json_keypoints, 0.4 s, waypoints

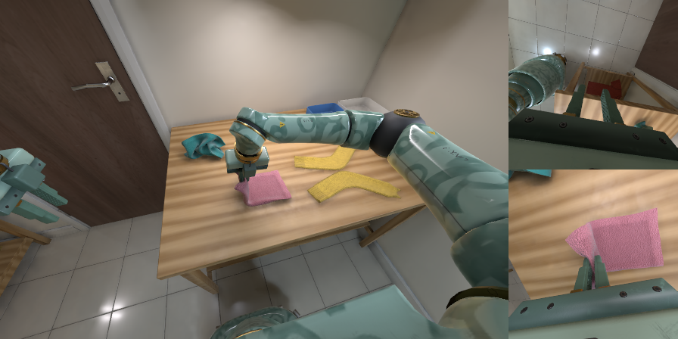R 508 -71 90, 17 8 -98, -2 -100 -8, 7. L 445 344 190, 1 -1 -100, 100 0 1, 30. Base. Head -14 49. Camera 176 -19 510, 64 -16 -75, -25 -97 0
{"right": {"points": [487.4, -80.6, 207.4, 508.2, -57.8, 90.6, 507.6, -84.8, 88.4]}, "left": {"points": [443.2, 345.8, 309.8, 469.6, 344.3, 190.1, 419.5, 344.2, 189.6]}, "base": [0.0, 0.0, 0.000], "head": [-0.250, 0.851]}

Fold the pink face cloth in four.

{"right": {"points": [489.8, -186.1, 190.1, 510.2, -132.8, 83.9, 509.7, -155.4, 75.2]}, "left": {"points": [441.7, 344.4, 310.0, 468.6, 343.8, 190.4, 418.5, 343.6, 189.7]}, "base": [0.3, 0.7, 0.001], "head": [-0.241, 0.856]}
